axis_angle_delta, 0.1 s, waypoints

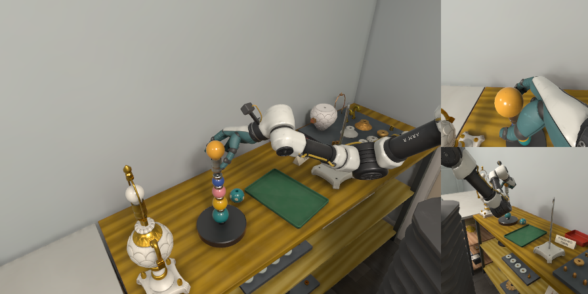R 559 -418 318, 66 30 -69, 38 -92 -4, 77, tips 15 1 124, 24 93 126, 6 93 125, -10 40 64, -22 40 58. Base. Camera 578 289 855, -4 -82 -58, -99 9 -6

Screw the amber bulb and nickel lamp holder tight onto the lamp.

position: 0.1 -0.1 0.7; rotation: -0.10 0.28 0.95 28.6; gripper: 7.8; thumb: 0.0 0.0 0.0; index: 0.0 0.0 0.0; middle: 0.0 0.0 -0.1; ring: 0.0 0.1 0.2; little: 0.0 0.0 0.0
base: 0.0 0.0 0.0
